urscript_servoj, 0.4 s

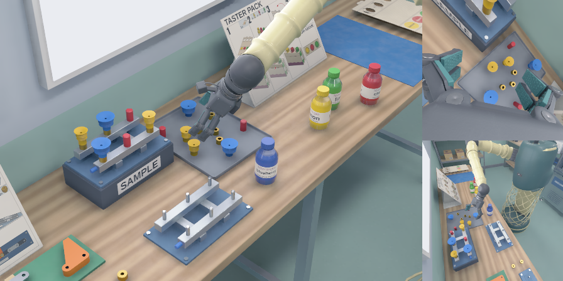R joints 111 15 59 95 72 58 74, 869 64 948, 56 -2 -83, 19 -97 15, 112. Torso joints 624. Camera 267 1372 1996, 32 -72 -61, -92 -40 0
servoj([1.9393, 0.2678, 1.0219, 1.6577, 1.2549, 1.0181, 1.2997])
rq_move(0)
set_torso([0.624])

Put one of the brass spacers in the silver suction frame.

servoj([1.9575, 0.3643, 0.9195, 1.6379, 1.3779, 0.8954, 1.2751])
